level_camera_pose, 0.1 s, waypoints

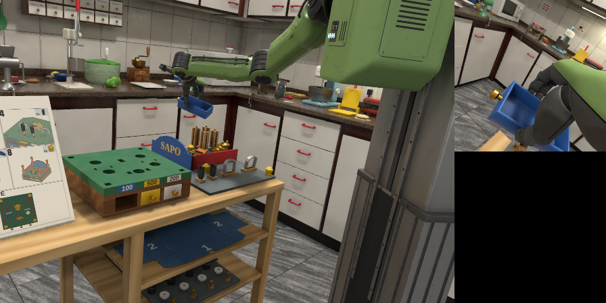R -117 222 1411, -1 94 35, 41 -31 86, 52, tips 15 14 124, 23 81 125, 6 81 125, -10 43 55. Base. Camera 1225, 3 28 96, 99 -12 0
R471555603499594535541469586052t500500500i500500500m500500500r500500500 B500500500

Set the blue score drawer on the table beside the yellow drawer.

R468550601495590544515457589038t504537489i498479496m500481495 B500500501
